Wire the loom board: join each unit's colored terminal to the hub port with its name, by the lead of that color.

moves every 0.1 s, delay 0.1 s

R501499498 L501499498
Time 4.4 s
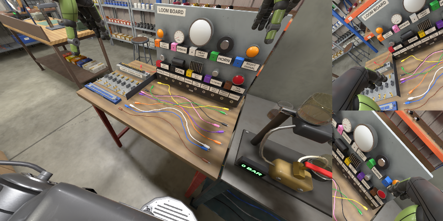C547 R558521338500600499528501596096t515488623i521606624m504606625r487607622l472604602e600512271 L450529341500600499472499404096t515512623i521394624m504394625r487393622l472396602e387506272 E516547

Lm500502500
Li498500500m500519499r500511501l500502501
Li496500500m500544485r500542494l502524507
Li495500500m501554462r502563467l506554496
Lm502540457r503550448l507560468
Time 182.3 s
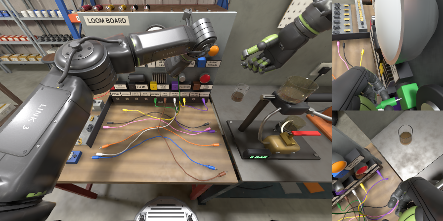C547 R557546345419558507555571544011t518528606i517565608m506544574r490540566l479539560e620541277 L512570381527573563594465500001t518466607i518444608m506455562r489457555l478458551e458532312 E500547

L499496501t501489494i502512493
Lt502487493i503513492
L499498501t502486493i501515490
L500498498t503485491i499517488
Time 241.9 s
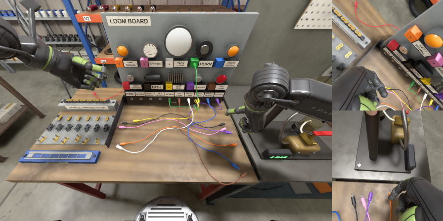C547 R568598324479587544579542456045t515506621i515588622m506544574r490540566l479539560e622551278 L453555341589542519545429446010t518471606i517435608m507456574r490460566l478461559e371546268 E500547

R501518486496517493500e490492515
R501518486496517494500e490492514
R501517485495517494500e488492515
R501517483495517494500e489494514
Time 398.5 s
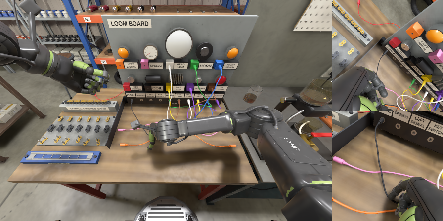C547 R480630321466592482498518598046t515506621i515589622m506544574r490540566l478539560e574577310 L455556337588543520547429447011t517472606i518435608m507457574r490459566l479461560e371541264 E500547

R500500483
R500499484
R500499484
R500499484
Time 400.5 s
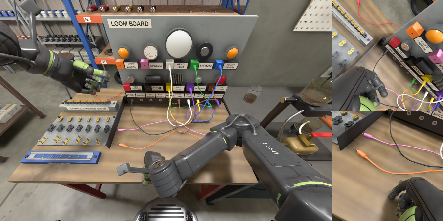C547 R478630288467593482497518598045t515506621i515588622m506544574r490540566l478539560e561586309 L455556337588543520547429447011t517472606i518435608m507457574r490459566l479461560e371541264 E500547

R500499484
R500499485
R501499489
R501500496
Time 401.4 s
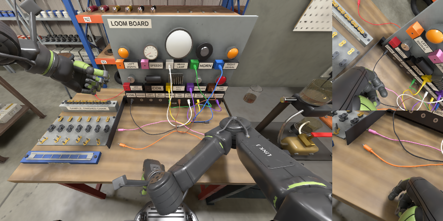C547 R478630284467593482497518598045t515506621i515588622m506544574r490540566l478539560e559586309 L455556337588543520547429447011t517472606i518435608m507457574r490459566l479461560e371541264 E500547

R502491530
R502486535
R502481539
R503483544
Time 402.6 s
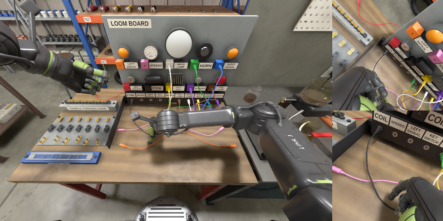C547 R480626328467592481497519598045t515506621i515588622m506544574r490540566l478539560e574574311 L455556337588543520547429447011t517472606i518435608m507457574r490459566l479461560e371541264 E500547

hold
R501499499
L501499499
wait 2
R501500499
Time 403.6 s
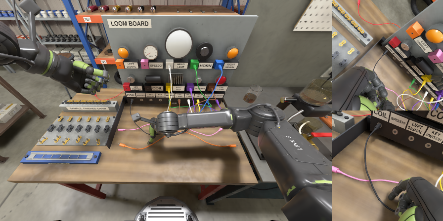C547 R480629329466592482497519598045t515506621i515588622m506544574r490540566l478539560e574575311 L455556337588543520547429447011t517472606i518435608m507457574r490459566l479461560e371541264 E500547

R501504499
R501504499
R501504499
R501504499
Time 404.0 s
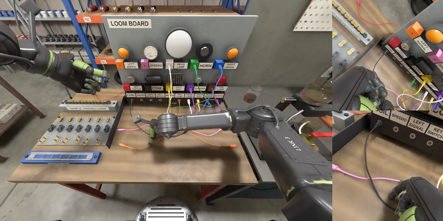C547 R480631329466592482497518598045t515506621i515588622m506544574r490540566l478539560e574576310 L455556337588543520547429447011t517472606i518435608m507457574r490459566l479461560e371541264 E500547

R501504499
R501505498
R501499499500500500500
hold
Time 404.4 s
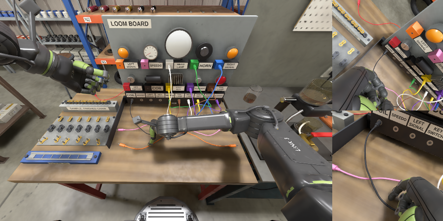C547 R480631329466593483497517598045t515506621i515588622m506544574r490540566l478539560e574577310 L455556337588543520547429447011t517472606i518435608m507457574r490459566l479461560e371541264 E500547

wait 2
R501499498
hold
R500499497i500501501
R499499489499500500500
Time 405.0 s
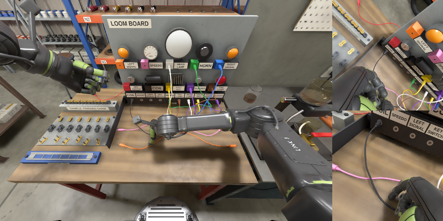C547 R480631329466592482497518598045t514506621i515588622m506544574r490540566l478539560e574576310 L455556337588543520547429447011t517472606i518435608m507457574r490459566l479461560e371541264 E500547

R498500480
R498500476i500498500
R497500475
R497500476
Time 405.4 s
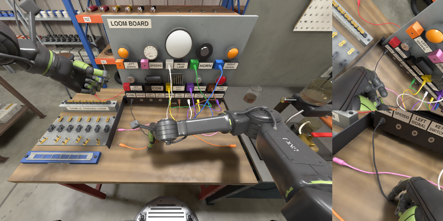C547 R479631321466592482498518598046t514506621i515590622m506544574r490540566l478539560e572578310 L455556337588543520547429447011t517472606i518435608m507457574r490459566l479461560e371541264 E500547

R498500477i499497500
R498500476
R498500475
R498501473i499488500
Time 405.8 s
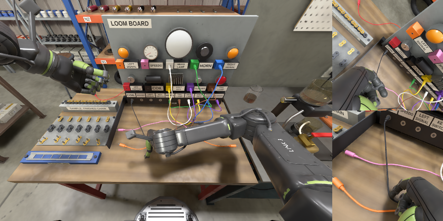C547 R477631312466592483498517598050t515506621i515597622m506544574r490540566l478539560e570580310 L455556337588543520547429447011t517472606i518435608m507457574r490459566l479461560e371541264 E500547

R498501472i499485500
R498501472i499482500
R497499476t501500500i500496500
R497499478t503499500i501503500
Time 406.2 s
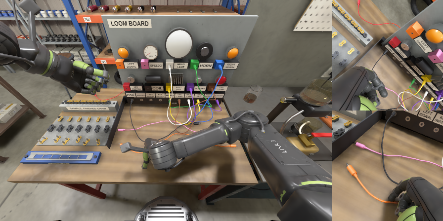C547 R476631302467593482497518598042t515506621i514583621m506544574r490540566l478539560e565583310 L455556337588543520547429447011t517472606i518435608m507457574r490459566l479461560e371541264 E500547

R497499478t502499500i501505501
R497500477499500500500t499500500
R498500476
R498500475i500499500
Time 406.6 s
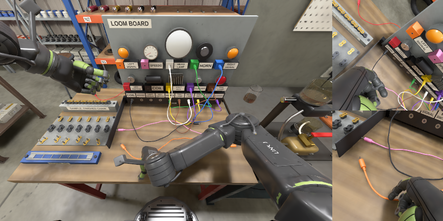C547 R474631291466592482498518598047t515506621i516591622m506544574r490540566l478539560e560585309 L455556337588543520547429447011t517472606i518435608m507457574r490459566l479461560e371541264 E500547

R497500475
R497500476i499497500
R498500478t499500500
R499500486
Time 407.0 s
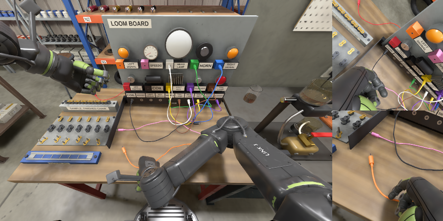C547 R473631283467593482498518598046t515506621i515590622m506544574r490540566l478539560e553589308 L455556337588543520547429447011t517472606i518435608m507457574r490459566l479461560e371541264 E500547

Ri500497500
hold
hold
Ri500497501
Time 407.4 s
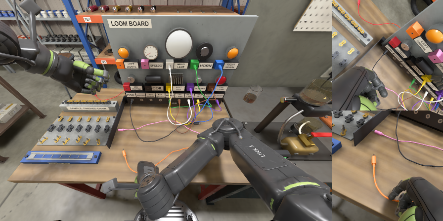C547 R473631281467593482497518598045t514506621i515588622m506544574r490540566l478539560e552589308 L455556337588543520547429447011t517472606i518435608m507457574r490459566l479461560e371541264 E500547

Ri500497499
R501498504t501507493i501488485
R501496511t502512485
R503493521500499501500t502511487i501492490
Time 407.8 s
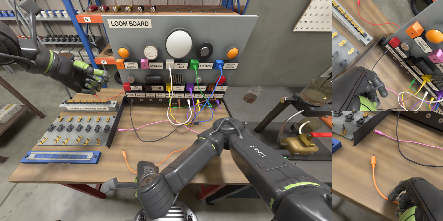C547 R473630282467593482497519598035t515511617i516578613m506544574r490540566l478539560e553588309 L455556337588543520547429447011t517472606i518435608m507457574r490459566l479461560e371541264 E500547

R505492528501497501500t501508492i501492498
R510491535503493502500t501507498i501495500
R515489540504490503500t501509500i500495500e544479503
R523490541504487503500t501505500i500499500e553479497
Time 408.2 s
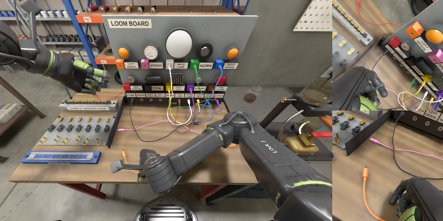C547 R476627295466592481490516598019t516522607i517570608m506544574r490540566l478539560e567580311 L455556337588543520547429447011t517472606i518435608m507457574r490459566l479461560e371541264 E500547

R530492541505486503500t500500499i501494498m500500499r500500499l501501499
R535497538505486503500t500500499i500497500m499500500r500501500
R537501535505485503500t500501500r500500501
R534505534505485503500m500500501r500500501
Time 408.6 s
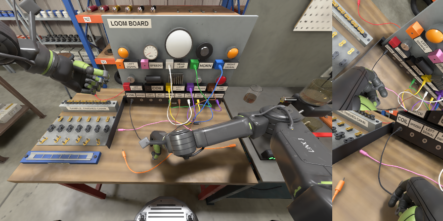C547 R488625312467592480469510595014t517526606i517566607m506544574r490541566l479539559e592571305 L455556337588543520547429447011t517472606i518435608m507457574r490459566l479461560e371541264 E500547

R528507534505487503500t500506498i501493497m500500499r500500498l500500499
R521508530504489502500t500501500i500499500m501500500r500500499l500500501
R516508524503490502500m500500501
R511508517503493502500t500499501m500500501r500500501
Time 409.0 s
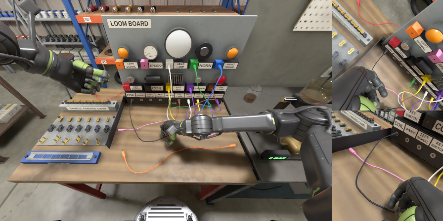C547 R499629326467592479452503588009t517529606i518563607m506543573r490540565l479539559e601566300 L455556337588543520547429447011t517472606i518435608m507457574r490459566l479461560e371541264 E500547

R508509511
R504507504
R502503500500500500500
hold
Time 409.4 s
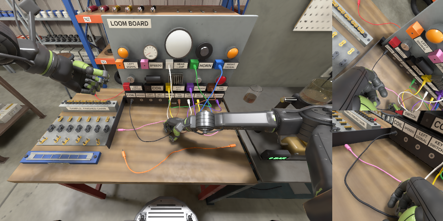C547 R501632331466592479448500586010t517529606i517565608m506543574r490540566l479540560e602566299 L455556337588543520547429447011t517472606i518435608m507457574r490459566l479461560e371541264 E500547

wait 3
R500499499
hold
R500499499
R500499499
hold
hold
R500499499t500501500i500499500
R498500500t501504498i501496498m500500499r500500499l500500499
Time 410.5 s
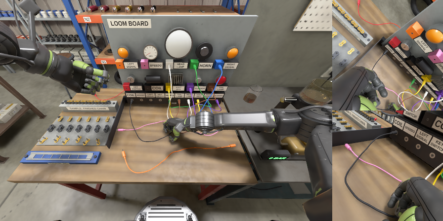C547 R501632331466592479448500585010t517529606i517565608m506543574r490540566l479540560e601566300 L455556337588543520547429447011t517472606i518435608m507457574r490459566l479461560e371541264 E500547

R497501500t500501500i500499500m499500500r500499500
R496501500t501505498i501495498m500500499r500500499l500500498
R496501501t500499501i500500501m500500501r500500501l500499500
R496501501t500503499i500496499m500500499r500501499l500500499
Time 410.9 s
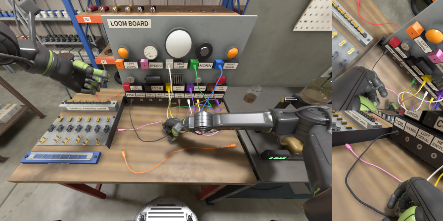C547 R499633331466592479448500585005t518532605i518561607m506543573r490540565l479539559e600567301 L455556337588543520547429447011t517472606i518435608m507457574r490459566l479461560e371541264 E500547

R497501500t500498501i500501501m500500501r500500501l500500501
R499502500t500499501i500501501
R500504499
R501505499
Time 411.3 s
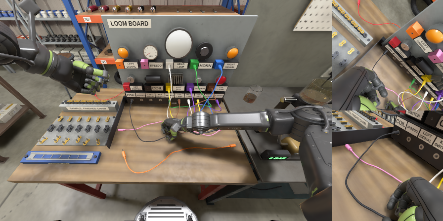C547 R498634332466592479448500586006t518532606i518562608m506543574r490540566l478539559e599568301 L455556337588543520547429447011t517472606i518435608m507457574r490459566l479461560e371541264 E500547

R501504499
R501504499
R501504499
R501504499
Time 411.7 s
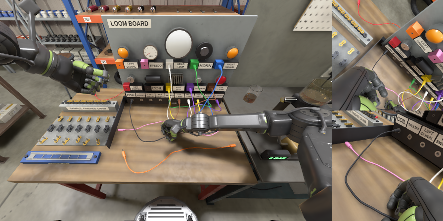C547 R498636332466592479448500586006t517531606i518562608m506543574r490540566l478539559e598570301 L455556337588543520547429447011t517472606i518435608m507457574r490459566l479461560e371541264 E500547

R501504499
R501499499
hold
hold
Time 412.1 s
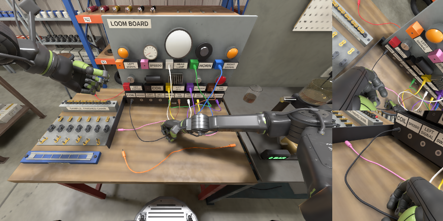C547 R498637332466592479448500585006t518531606i518562608m506543574r490540566l478539559e598570301 L455556337588543520547429447011t517472606i518435608m507457574r490459566l479461560e371541264 E500547

hold
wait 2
Rt499505500i500495500
Rt500505500
Ri501495500
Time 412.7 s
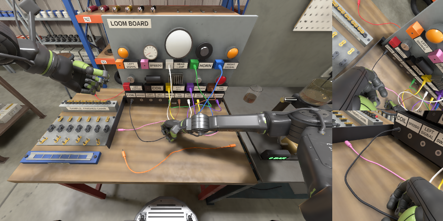C547 R498637332466592479448500585003t517534606i518560608m506543574r490540566l478539559e598570301 L455556337588543520547429447011t517472606i518435608m507457574r490459566l479461560e371541264 E500547

R500500499i501495500
Ri501495500
Rt500501500i500495499
R501500499t500499500i500498499r500500499
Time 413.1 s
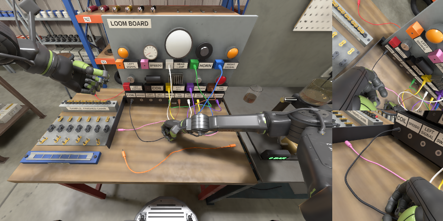C547 R498637332466592479448500586000t518537606i519554608m506543574r490540566l478539559e598570301 L455556337588543520547429447011t517472606i518435608m507457574r490459566l479461560e371541264 E500547

Rt500501499i500498499m500500497r500500497l501500498
R501500499i500498499
Rm500500497r500500497l501500497
R501500499t500501500m500500497r500500497
Rr500501498l500501498
Rm500500498r500501498
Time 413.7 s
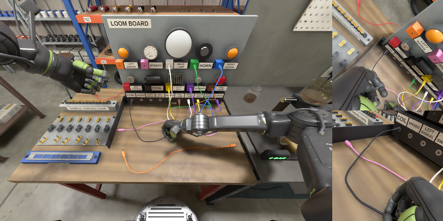C547 R498637332466592479448500585000t518537605i519552607m506543569r490541561l479540555e598570301 L455556337588543520547429447011t517472606i518435608m507457574r490459566l479461560e371541264 E500547

hold
Rt500502500i500498500l500500499
Ri501498499m500501499r499501499
R501501499t500503499i501497499m500501498r499501498l500500499
Rm500500497l500501498
R500500499t500503499m500500498r500501498
Ri500497498m500500498
hold
Rr500500499
hold
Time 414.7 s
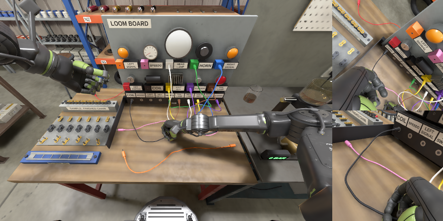C547 R498637332466592479448500586000t518538606i519551607m506544565r490542558l478541553e598570301 L455556337588543520547429447011t517472606i518435608m507457574r490459566l479461560e371541264 E500547

hold
R495500495l500500499
R489500490
R485500487
R484500487
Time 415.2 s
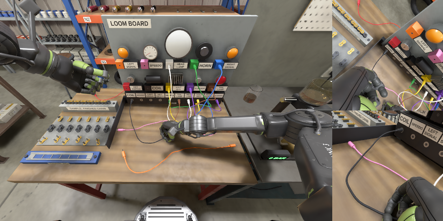C547 R494637329466592479448500585000t518538606i519551607m506544565r490542557l478541552e596572302 L455556337588543520547429447011t517472606i518435608m507457574r490459566l479461560e371541264 E500547

R485500487
R486500487
R486500488
R486500488
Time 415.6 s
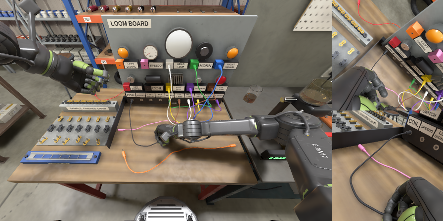C547 R487637324467592479448500585000t518538606i519551607m506544565r490542557l478541552e592576303 L455556337588543520547429447011t517472606i518435608m507457574r490459566l479461560e371541264 E500547

R486500488
R486500488
R486500488
R486500488
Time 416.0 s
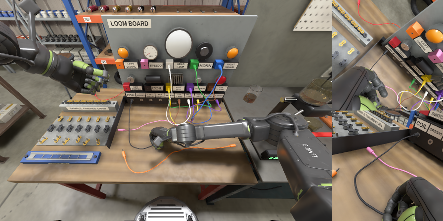C547 R482637320467592479448500585000t518538606i519551607m506544565r490542557l478541552e587579304 L455556337588543520547429447011t517472606i518435608m507457574r490459566l479461560e371541264 E500547

R487500488
R488500489
R488500489
R488500489
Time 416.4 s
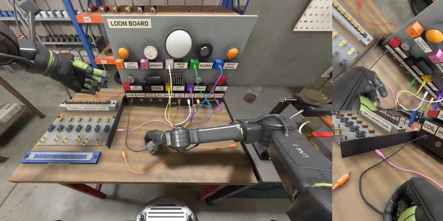C547 R477637315467592479448500585000t518538606i519551607m506544565r490542557l478541552e583582305 L455556337588543520547429447011t517472606i518435608m507457574r490459566l479461560e371541264 E500547

R488500488
R487500488
R487500489
R488500489
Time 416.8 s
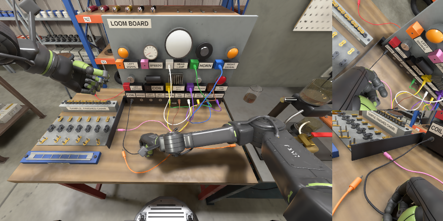C547 R471637311467592479448500585000t518538605i519551607m506544565r490542557l478541552e577585306 L455556337588543520547429447011t517472606i518435608m507457574r490459566l479461560e371541264 E500547

R488500489
R487500489
R488500489
R489500489
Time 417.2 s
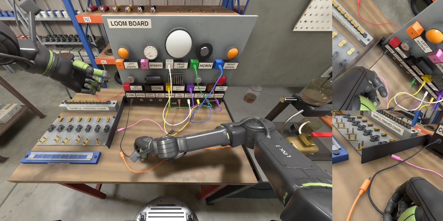C547 R466637307467592479448500585000t518538605i519551607m506544565r490542557l478541552e572587307 L455556337588543520547429447011t517472606i518435608m507457574r490459566l479461560e371541264 E500547

R493500493
hold
hold
R500500499
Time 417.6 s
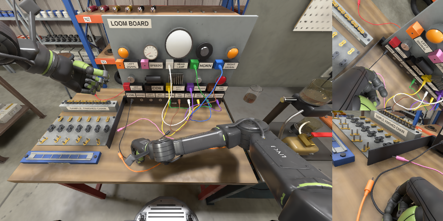C547 R464637306467592479448500585000t518538605i519551607m506544565r490542557l478541552e570588307 L455556337588543520547429447011t517472606i518435608m507457574r490459566l479461560e371541264 E500547

R499500498
R496500494
R492500490
R490500488
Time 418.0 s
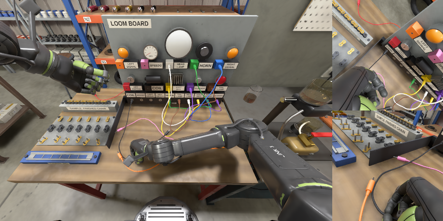C547 R462637304467592479448500585000t518538605i519551607m506544565r490542557l478541552e568589307 L455556337588543520547429447011t517472606i518435608m507457574r490459566l479461560e371541264 E500547

R491500489
R492500490
R493500490
R492500490
